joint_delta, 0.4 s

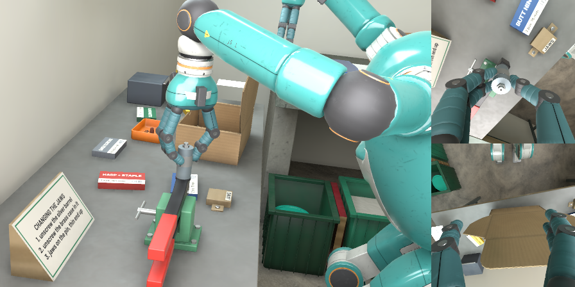R joints 153 63 -75 113 129 -99 -2, 364 -76 279, 0 0 -100, 0 100 0, 126, tips 0 -75 146, 12 74 147, -12 74 147. L joints 81 99 -32 104 102 -101 70, 471 406 136, 1 0 -100, -79 -62 0, 16, tips 0 16 145, 12 -17 146, -12 -17 146. Torso joints 319. Base. Camera 261 1222 480, 18 -92 -35, -97 -23 10

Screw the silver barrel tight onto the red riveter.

R500500500501500500500500 L477494531498495489012485t500470483i500525489m500523489 B500500500
